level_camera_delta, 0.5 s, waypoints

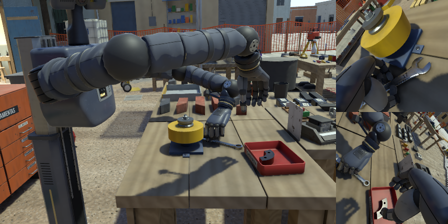R 232 225 789, 1 100 2, 53 -2 85, 52, tips 15 13 124, 21 80 125, 4 80 125, -13 81 122, -27 83 110. L 154 415 953, -3 100 -4, 64 5 77, 5, tips 18 -32 106, 19 -60 108, 7 -44 71, -10 -40 63, -21 -39 57. Base. Camera 415, -1 29 96, 100 5 0

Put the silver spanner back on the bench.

R500500500500500500499t500500500i500500500m500500500r500500500l500499500 L501476526500493500495t500494497i501510496m500500495r500499495l500499496 B500500500
